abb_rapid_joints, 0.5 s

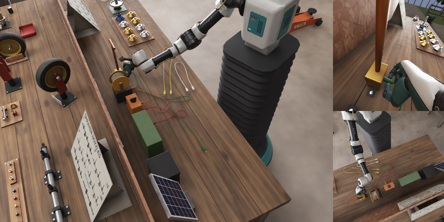R joints 22 30 52 -11 -64 115, 462 -617 35, 39 -7 -92, -36 -93 -8, 5, tips 17 33 106, 18 61 108, 7 45 63, -10 43 56, -22 42 51. Torso joints 453. Base. Camera 1180 563 1313, -42 -47 -78, -71 71 -5
MoveAbsJ [22.1,29.5,51.6,-10.5,-64.0,114.9], vmax, fine, tool0;
g_MoveTo 5.0;
Set_thumb [17.2,32.9,106.4];
Set_index [18.1,60.5,108.1];
Set_middle [6.7,45.3,63.1];
Set_ring [-9.8,43.5,56.0];
Set_little [-21.6,41.9,51.0];
Set_torso [453.5];
Set_base [0.0,0.0,0.0];

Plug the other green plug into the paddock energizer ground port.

g_MoveTo 11.3;
Set_thumb [17.2,28.9,106.4];
Set_index [17.3,64.6,107.3];
Set_middle [6.7,44.5,73.0];
Set_ring [-9.7,41.0,61.2];
Set_little [-21.0,39.0,55.7];
Set_base [-0.2,0.1,0.0];
